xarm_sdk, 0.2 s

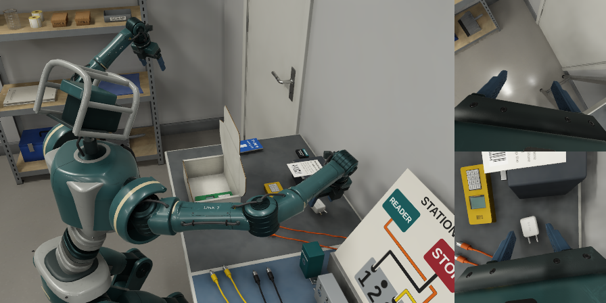R 554 -449 908, 13 32 -94, 93 -38 0, 62. L 566 471 1084, 38 13 -92, 29 -96 -1, 91. Base. Camera -356 -975 1796, 56 60 -57, 73 -69 0
right.set_servo_cartesian([554.0, -448.7, 908.4, -179.8, -20.0, 67.7])
right.set_gripper_position(483)
left.set_servo_cartesian([566.1, 471.2, 1083.8, -179.1, -23.7, 16.7])
left.set_gripper_position(703)
base.move(0.0, 0.0, 0.0)

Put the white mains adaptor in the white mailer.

right.set_servo_cartesian([557.7, -440.8, 887.5, -179.8, -20.1, 67.6])
left.set_servo_cartesian([566.1, 471.3, 1083.8, -179.1, -23.7, 16.7])
base.move(-0.2, 0.1, 0.0)
